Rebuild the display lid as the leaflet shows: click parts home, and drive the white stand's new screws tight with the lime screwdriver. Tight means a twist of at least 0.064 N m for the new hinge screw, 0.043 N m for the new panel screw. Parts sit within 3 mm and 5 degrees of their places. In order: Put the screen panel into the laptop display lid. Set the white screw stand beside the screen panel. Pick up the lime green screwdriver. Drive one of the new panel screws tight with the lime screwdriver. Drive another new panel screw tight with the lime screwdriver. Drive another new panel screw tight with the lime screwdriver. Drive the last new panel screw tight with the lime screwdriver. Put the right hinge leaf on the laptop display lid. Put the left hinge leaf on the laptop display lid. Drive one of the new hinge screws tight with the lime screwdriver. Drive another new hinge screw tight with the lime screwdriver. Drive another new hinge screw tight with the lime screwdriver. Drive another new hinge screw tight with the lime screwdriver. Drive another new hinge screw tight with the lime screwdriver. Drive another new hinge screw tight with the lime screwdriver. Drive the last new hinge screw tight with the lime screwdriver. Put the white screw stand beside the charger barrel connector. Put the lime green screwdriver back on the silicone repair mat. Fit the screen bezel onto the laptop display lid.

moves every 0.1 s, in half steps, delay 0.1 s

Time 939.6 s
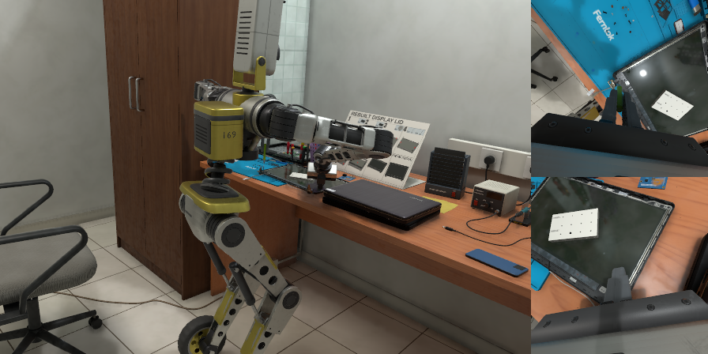C517 R561640683507578563599502487000e590573589 L503617726498600502597502477010e434557743

L502506501497622501500
L502506501499622502500
L502504501499622502500
L502504501497622501500e503496499
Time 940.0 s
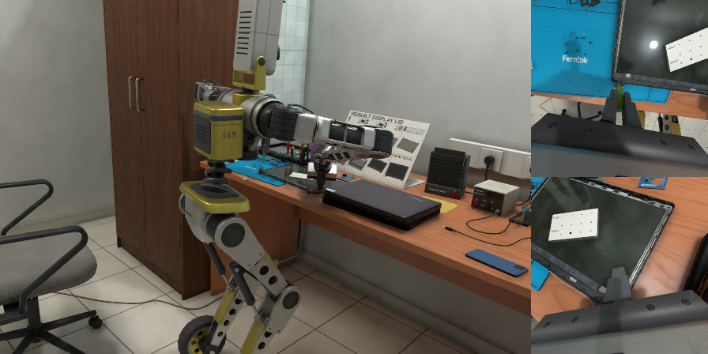C517 R561640683507578563599502487000e590573589 L503617726498600502542503409010e434557743

L502504501497612501500
L500506500499572502500
L500506500500528500500
hold
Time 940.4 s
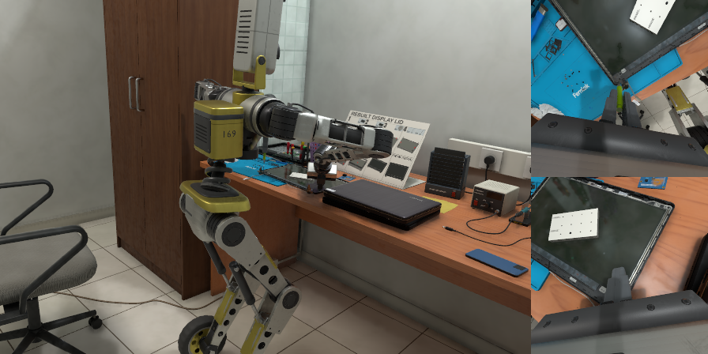C517 R561640683507578563599502487000e590573589 L503617726498600502489502401010e435556743

hold
L502500501
L502494501500492500500
L501494503501450498500
L499498502501404498500
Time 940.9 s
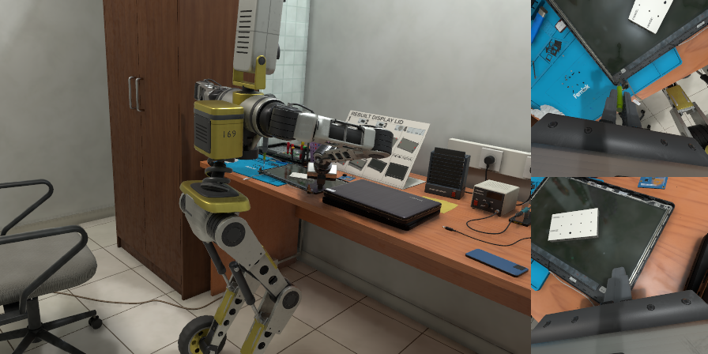C517 R561640683507578563599502487000e590573589 L503616726498600502496502400010e434556743

L499500502501384498500
L500500500503380499500
L500500500503380499500
L500502500503380499500
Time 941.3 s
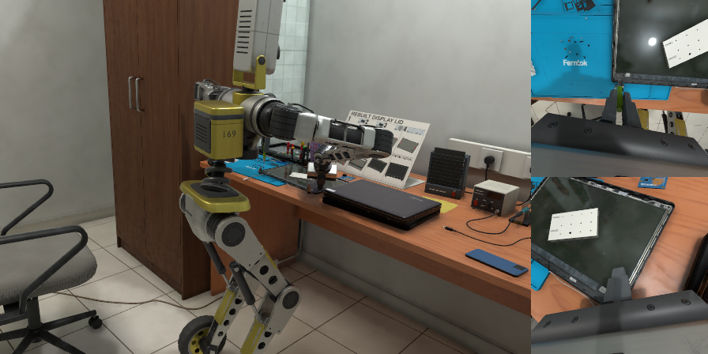C517 R561640683507578562599502487000e590573589 L503616726498600502573503431010e434557743

Re501502503 L499500502503380497500e496494499
L497500501503380497500
L500498500501376496500
L498502499501378498500
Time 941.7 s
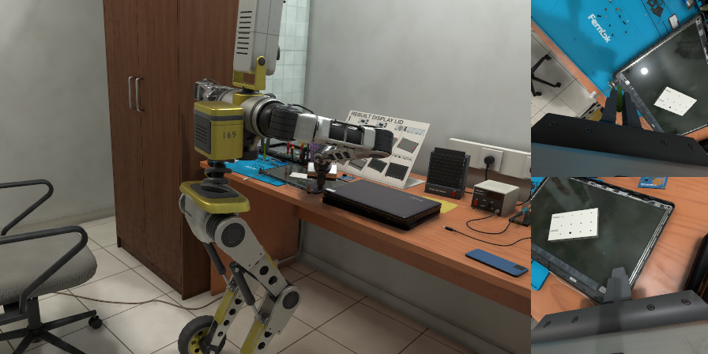C517 R561640683507578562599502487000e590573589 L503616726498600502599501514010e434556743

L500502500503380499500
L500500500503380499500
L501500498503380497500
L500500500503380497500
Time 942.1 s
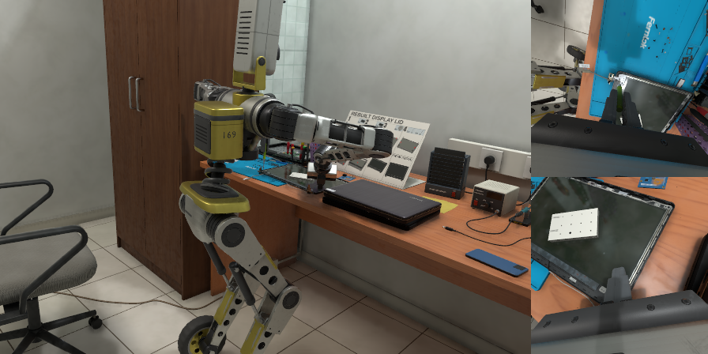C517 R561640683507578563599502487000e590573589 L503616726498600502551500586010e434557743

L500500500503380499500
L500500500501378498500e503496499
L501500498503378497500
L501500498503380497500
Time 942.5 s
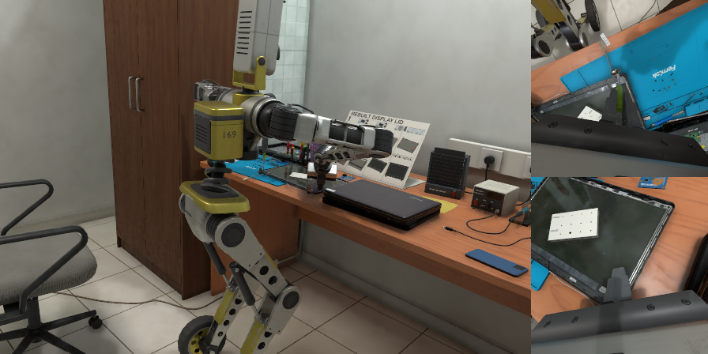C517 R561640683507578562599502487000e590573589 L503616726498600502464498593010e434556743

L503502499503380499500
L502502501501380498500
L502500501503380499500
L500500500503378499500
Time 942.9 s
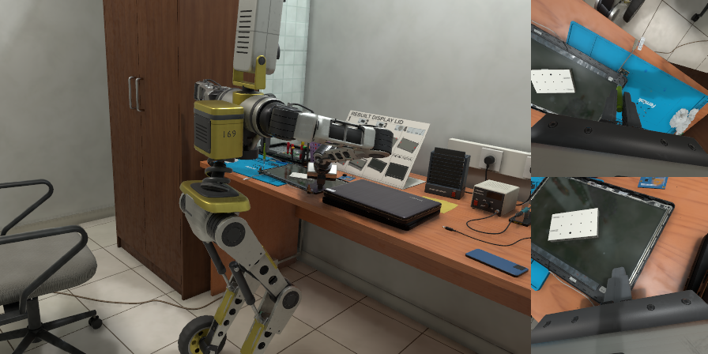C517 R561640683507578563599502487000e590573589 L503616726498600502405498530010e434557743

Re499504502 L502500501503378499500e500494500
L501500503503380497500
L501500503503380497500
L500504500501388498500
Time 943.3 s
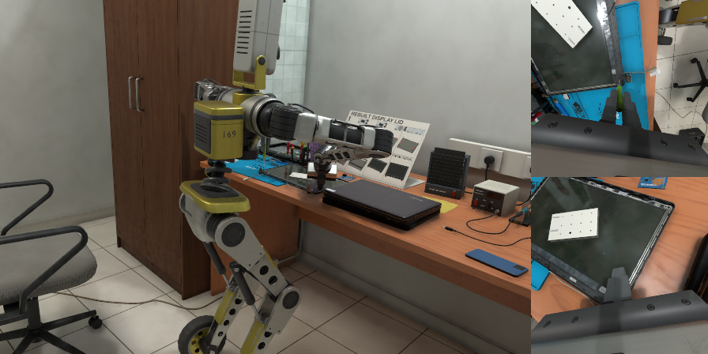C517 R561640683507578563599502487000e590573589 L503616726498600502417500444010e434556743

L502506501501430498500
L500508500500474500500
hold
L500504500500508500500
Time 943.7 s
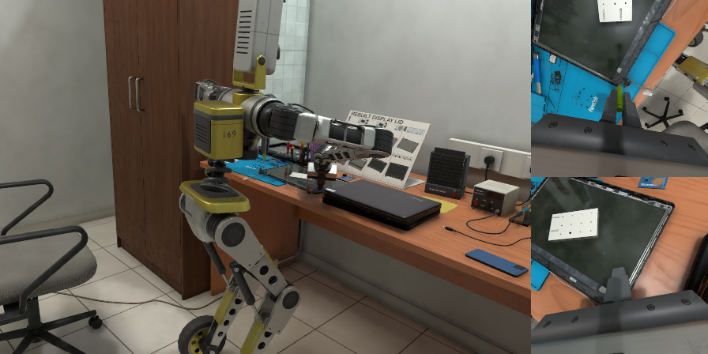C517 R561640683507578563599502487000e590573589 L503617726498600502448501414010e434557743

L500506500499550502500
L500506500497596503500
L498506499497618503500
L497504501497622501500
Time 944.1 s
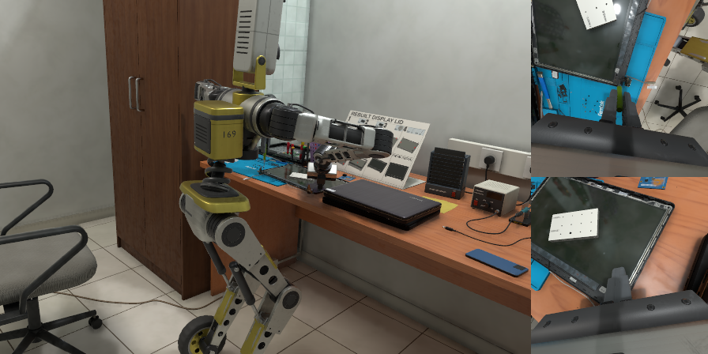C517 R561640683507578563599502487000e590573589 L503617726498600502416499446010e435557743

Re499504502 L497506501497622501500e496496499
L499506502497622503500
L499504502499624504500
L497504501497624501500
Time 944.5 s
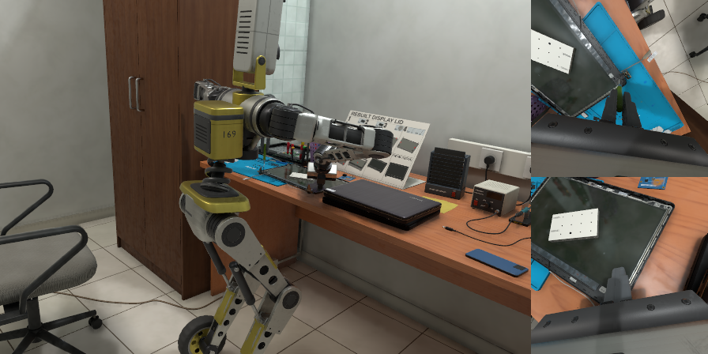C517 R561640683507578563599502487000e590573589 L503617726498600502405497532010e434556743

L497506501497622501500
L499506502497622501500
L499504502499624504500
L499504502497624501500
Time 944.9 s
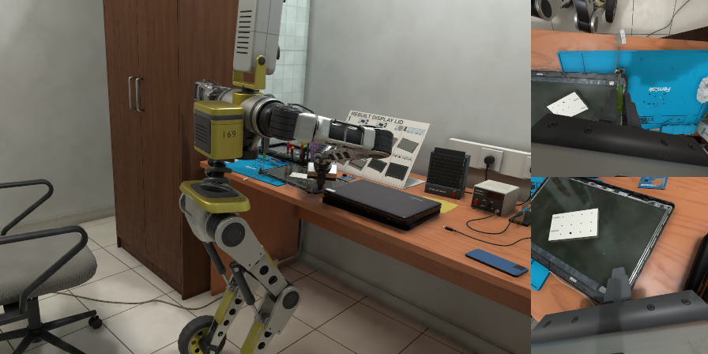C517 R561640683507578563599502487000e590573589 L503617726498600502467498594010e434557743

L499506502497624501500
L501506503497622501500
Re499504502 L501504503497622503500e504494501
L501504503497624503500
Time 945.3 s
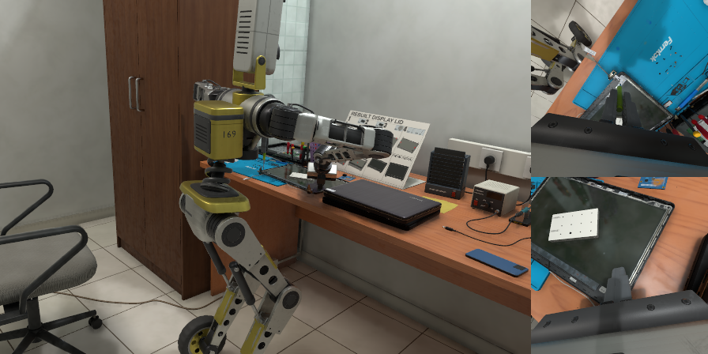C517 R561640683507578563599502487000e590573589 L502617726498600502553500585010e434557743

L502506501497624501500
L502506501497622501500
L502504501497622501500
L502504501497622501500
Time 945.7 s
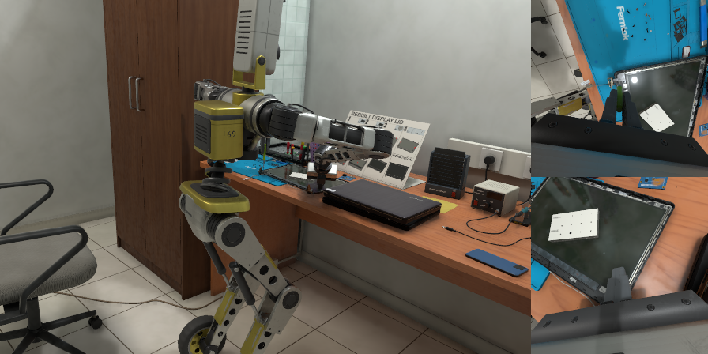C517 R561640683507578563599502487000e590573589 L503617726498600502599502511010e434557743

L502506501497624501500
L502506501497624503500
L502506501497622503500e501496498
L500504500497622503500
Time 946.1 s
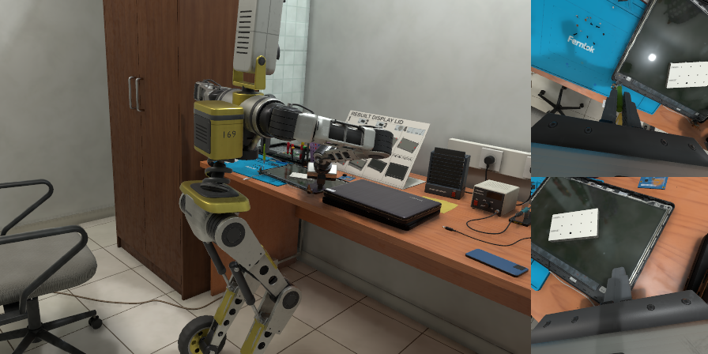C517 R561640683507578563599502487000e590573589 L503617726498600502570503429010e435557743

L500504500497622501500
L500506500497614501500
L500506500497574501500
hold
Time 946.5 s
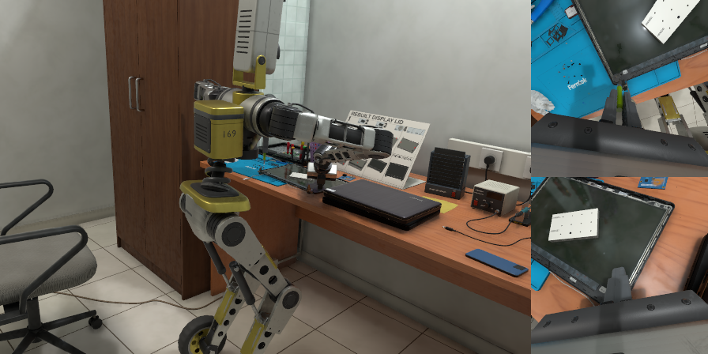C517 R561640683507578563599502487000e590573589 L503617726498600502495502400010e434557743

hold
hold
L500500500
L500496500500494500500
L500494500500452500500
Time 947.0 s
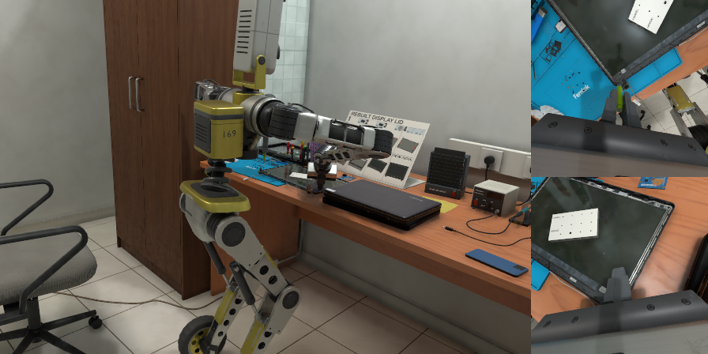C517 R561640683507578563599502487000e590573589 L503617726498600502490502401010e434557743

L499496502503406499500
L499500502503384499500
L499500502503380499500
L499500502501380496500
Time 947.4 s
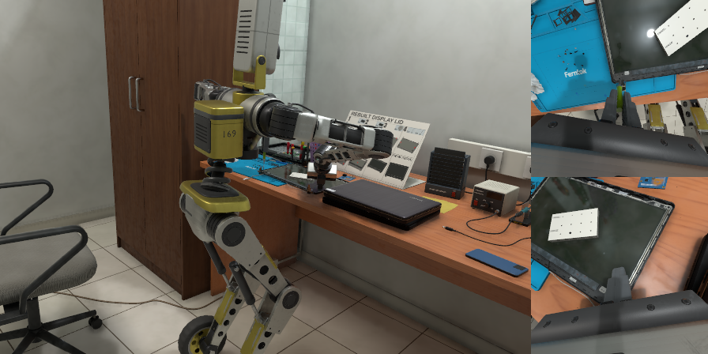C517 R561640683507578563599502487000e590573589 L503616726498600502555503417010e434557743

L500502500503380497500
L500500500503378499500
L500500500501380498500
L500500500501380496500
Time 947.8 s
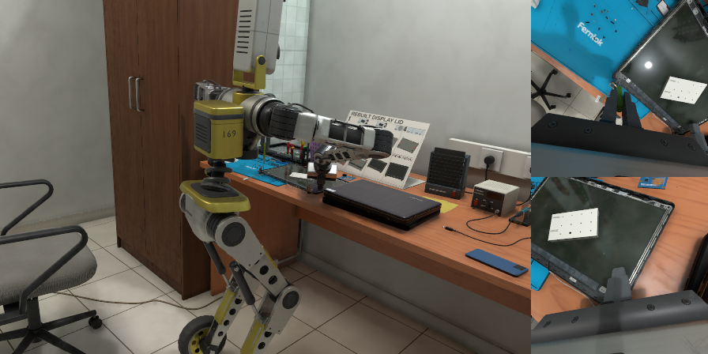C517 R561640683507578563599502487000e590573589 L503616726498600502600502492010e434557743

L498502499503380497500
L500500500503380499500
Re499504502 L500500500503378499500e502492501
L500500500503378499500
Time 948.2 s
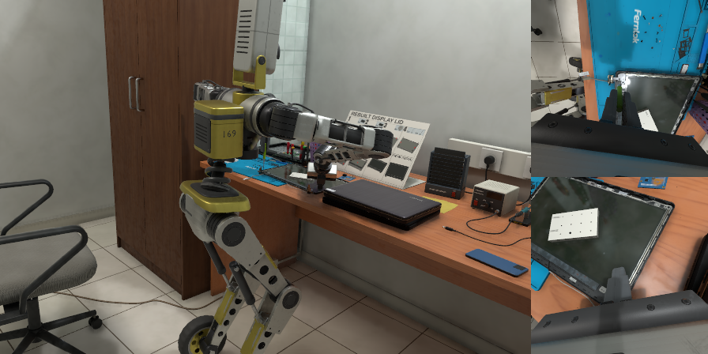C517 R561640683507578563599502487000e590573589 L502616726498600502569500573010e434557743

L500500500503380497500
L501502498503380499500
L501500498503380499500
L500500500503380497500
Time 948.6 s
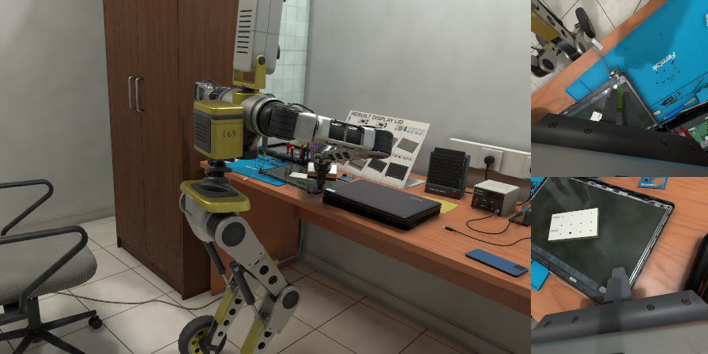C517 R561640683507578563599502487000e590573589 L503616726498600502486498599010e434557743

L500500500503378497500
L502500501501378496500
L502502501501380498500
L502500501503380499500
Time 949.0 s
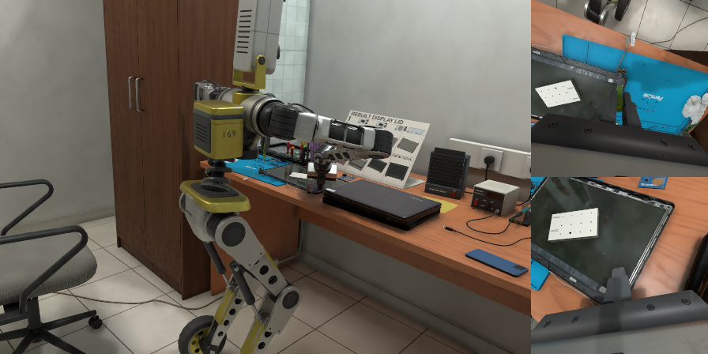C517 R561640683507578563599502487000e590573589 L503616726499600502413498550010e434557743

L503500499503380499500
L502500501503380499500e502494501
L500502500503380499500
L500502500503378499500
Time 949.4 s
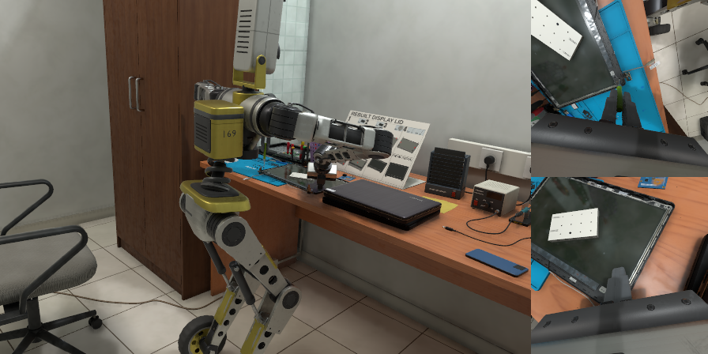C517 R561640683507578562599502487000e589573589 L503616726498600502407499464010e434557743

L502502501501388496500
L501504503501430498500
L499508502500474500500
L500506500
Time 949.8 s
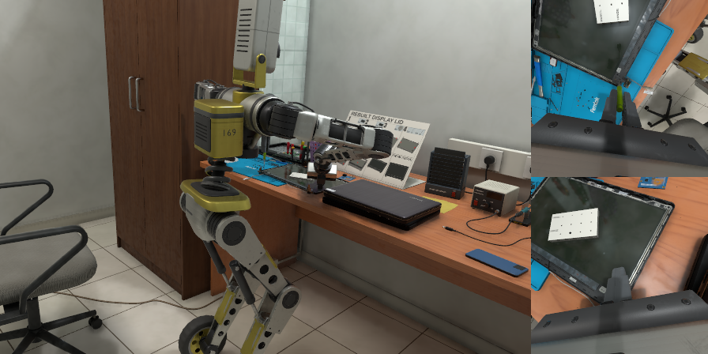C517 R561640683507578563599502487000e589573589 L503617726498600502448501415010e434557743

L500504500500508500500
L500506500499550502500
L500504500497596501500
L498504499497618503500
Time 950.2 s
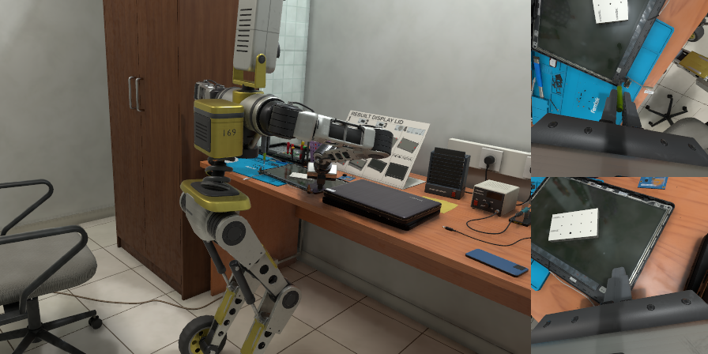C517 R561640683507578563599502487000e589573589 L503617726498600502429500430010e434557743

L498504499497622501500
L498504499497622503500
L498504499497622503500
L498504499497622503500
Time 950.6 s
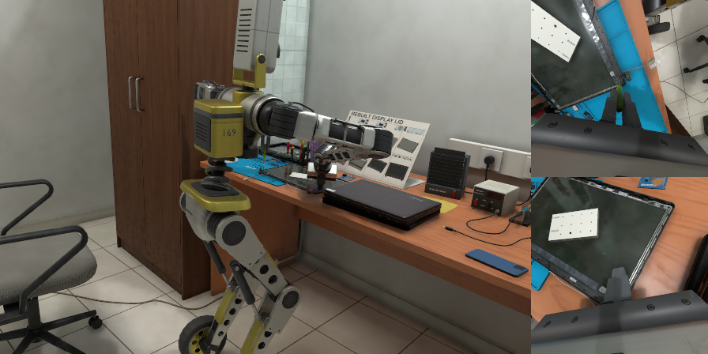C517 R561640683507578563599502487000e589573589 L503617726498600502401498511010e434558743

L497504501497624503500
Re501502503 L499504502497624503500e498494499
L499504502497622503500
L499504502497624501500
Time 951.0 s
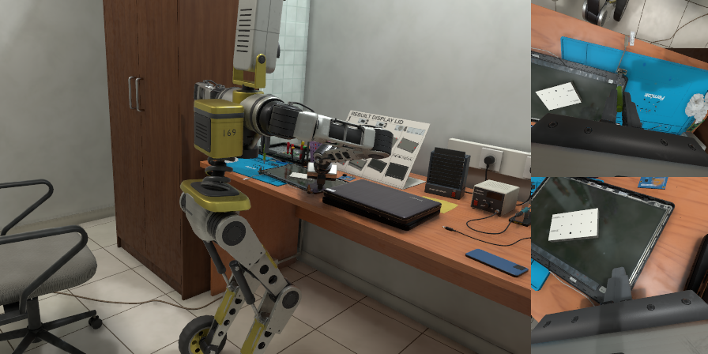C517 R561640683507578563599502487000e590573589 L503617726498600502446497584010e434557743

L497504501497624501500
L499504502497624501500
L499504502499624504500
L501504503499622504500
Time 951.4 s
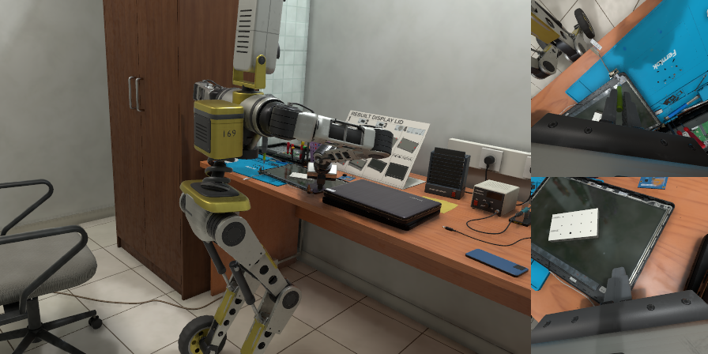C517 R561640683507578563599502487000e590573589 L502617726498600502533499594010e434557743

L501504503497622503500
L501504503497622503500
L499506502497622501500
Re499504502 L500506500497622501500e500494500
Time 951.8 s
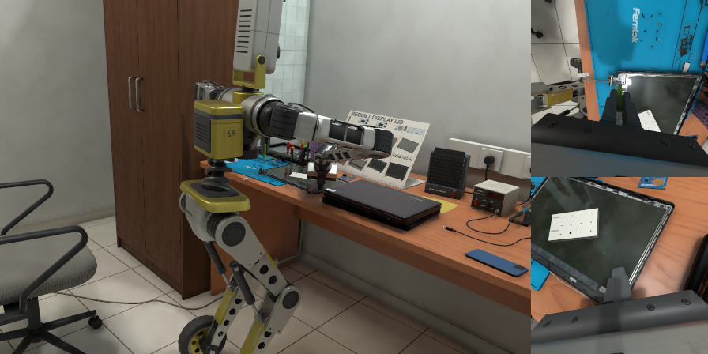C517 R561640683507578563599502487000e590573589 L503617726498600502598502522010e434558743

L502504501497622501500
L502504501497624503500
L502506501497624501500
L502506501497622501500
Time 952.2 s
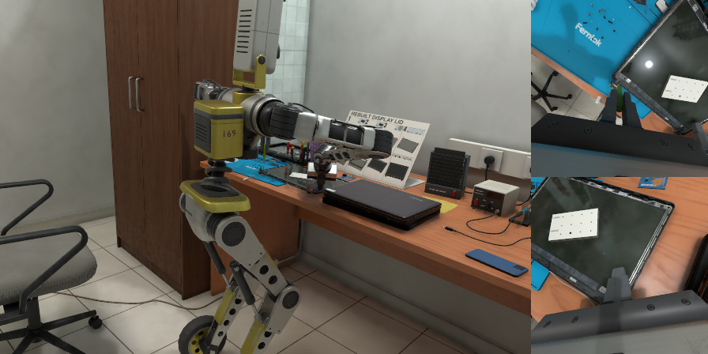C517 R561640683507578563599502487000e590573589 L503617726498600502584503446010e434557743

L502504501497622501500
L502504501497622501500
L501504498497614501500
L500504500499572502500
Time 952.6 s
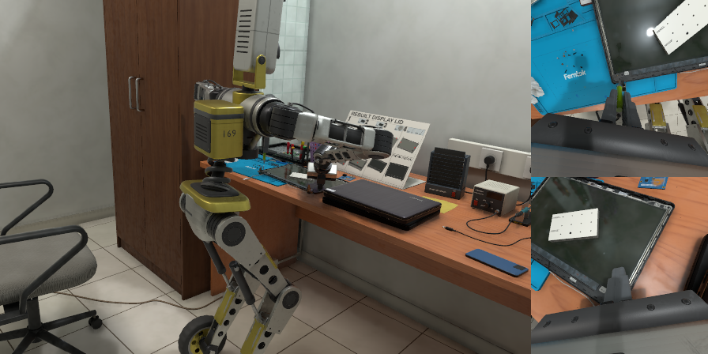C517 R561640683507578563599502487000e590573589 L503617726498600502511502401010e434557743

L500504500500528500500
hold
hold
hold
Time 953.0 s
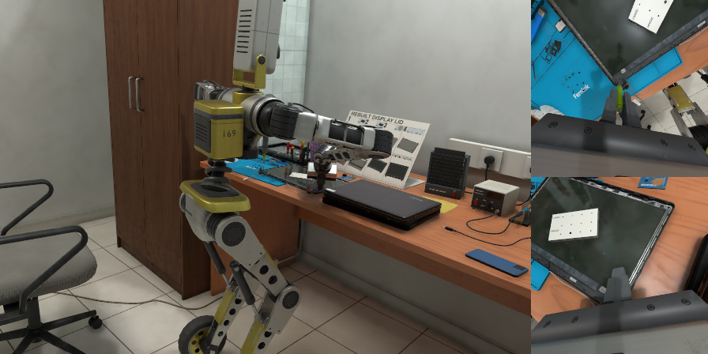C517 R561640683507578563599502487000e590573589 L503617726498600502490502401010e434557743

L502500501
L502494501500494500500
L500494500500452500500
L500498500501406498500
L499500502503384499500
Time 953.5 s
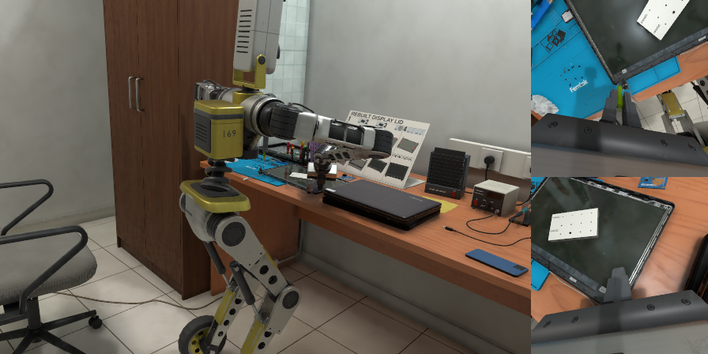C517 R561640683507578563599502487000e590573589 L503616726498600502525502403010e434557743

L499500502503380499500
L499500502503378497500
L499502502503378497500
L500500500501380496500
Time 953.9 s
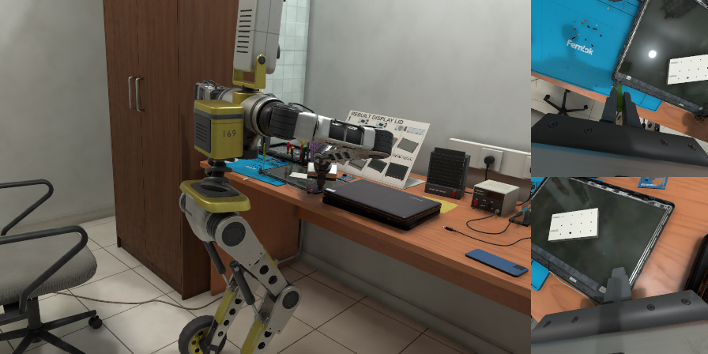C517 R561640683507578563599502487000e590573589 L503616726498600502591503459010e434558743

L500500500501380496500
L500500500503380499500
L500500500503380499500
L498500499503380499500
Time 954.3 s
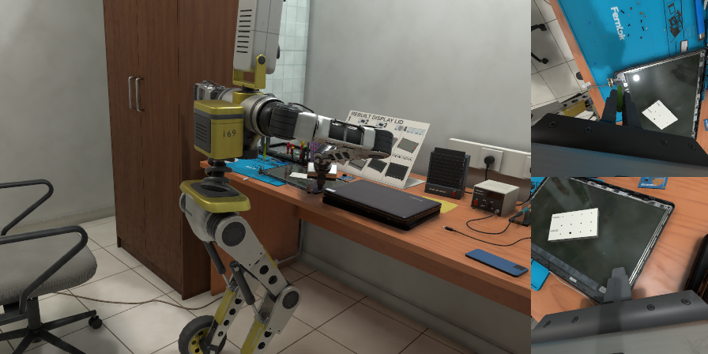C517 R561640683507578563599502487000e590573589 L503616726498600502589501546010e434558743

L498500499503380497500
L501500498501380496500e500494500
L501502498501378496500
L500502500503378499500
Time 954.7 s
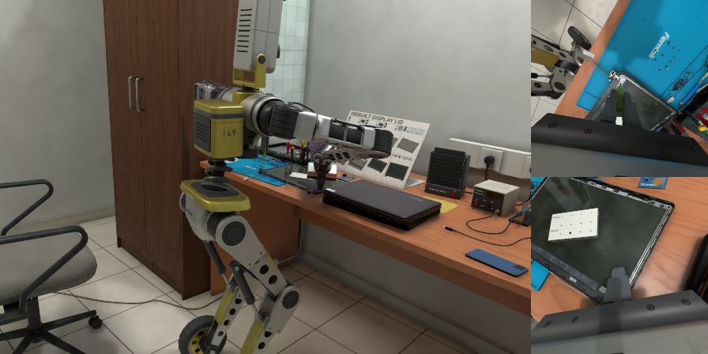C517 R561640683507578563599502487000e589573589 L502616726499600502508498600010e433557743

L500502500503380499500
L502500501503380499500
L503500499503380499500
L501500498503380499500
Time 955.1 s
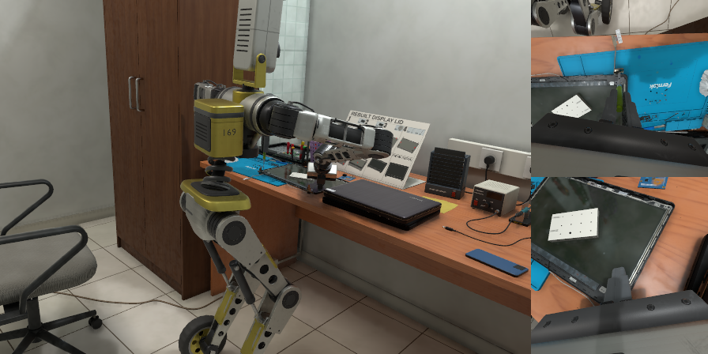C517 R561640683507578563599502487000e589573589 L503616726498600502435497576010e434558743

L500500500503380497500
L502500501503378497500
L502500501503378499500
L502500501501380498500
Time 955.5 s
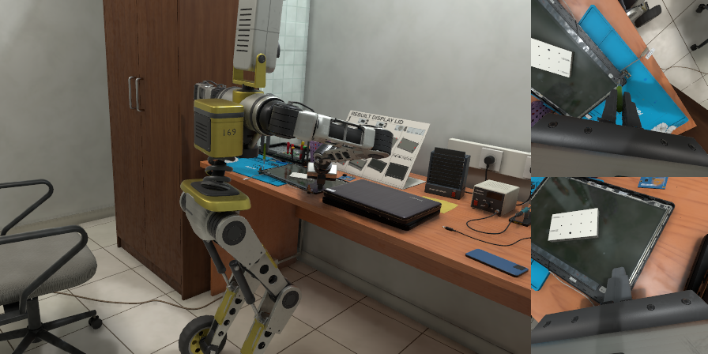C517 R561640683507578563599502487000e589573589 L503616726498600502400498496010e434558743

Re501502503 L502500501501380496500e500494500
L501502503503380497500
L501500503503386499500
L498506499500428500500
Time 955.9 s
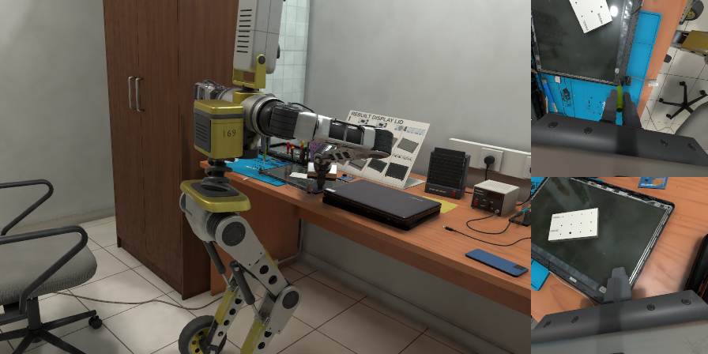C517 R561640683507578563599502487000e590573589 L503616726498600502439501421010e434558743

L500508500500474500500
L500506500
L500504500500508500500
L500504500499550502500
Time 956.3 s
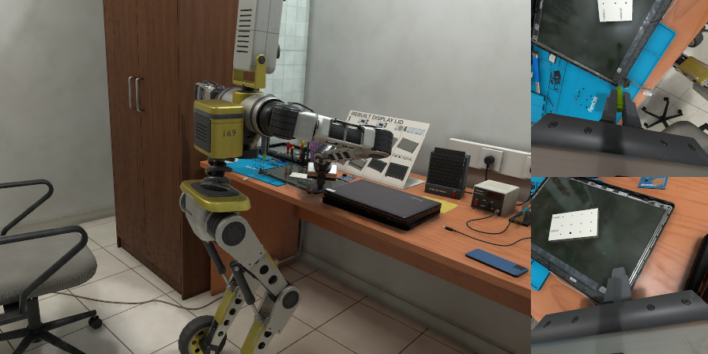C517 R561640683507578563599502487000e590573589 L503617726498600502447501415010e434558743

L500504500497596501500
L500504500497618501500
L500504500497622501500
L500504500497622503500
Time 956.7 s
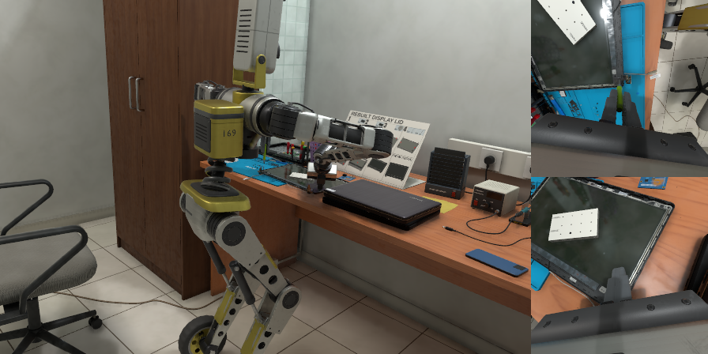C517 R561640683507578563599502487000e590573589 L503617726498600502403499477010e434558743

L499504502497622503500
L499504502497624501500
L497504501497624501500
L499504502497622501500
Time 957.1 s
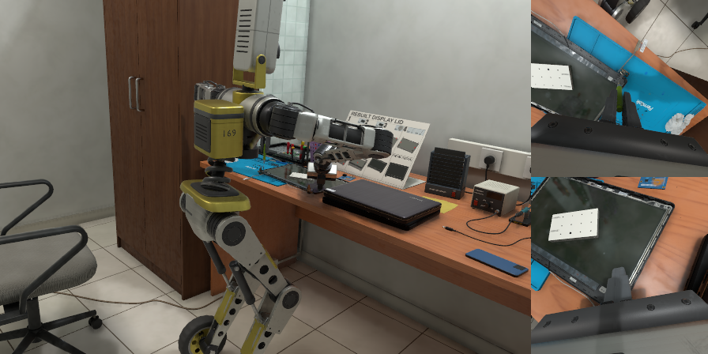C517 R561640683507578563599502487000e590573589 L503617726498600502422497562010e434558743

Re499504502 L499504502497622501500e498494499
L499504502497622503500
L499504502497624501500
L500504500497624501500
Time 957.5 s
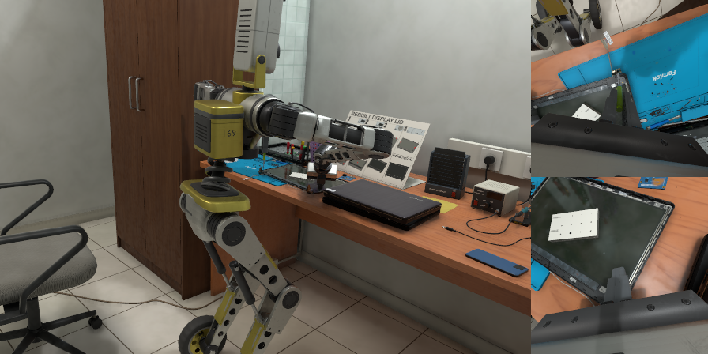C517 R561640683507578563599502487000e590573589 L502617726498600502500498600010e434558743

L500504500497622503500
L502504501497622503500
L501504503497622503500
L500504500497622503500
